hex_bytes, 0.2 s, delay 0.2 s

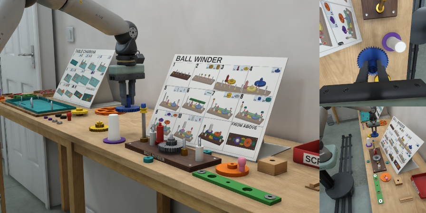R -108 211 1301, 0 100 -1, -79 0 -61, 19. Base. Camera 328, 0 17 98, 100 1 0

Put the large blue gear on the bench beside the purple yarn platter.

7E5803972800800800FFA800800800
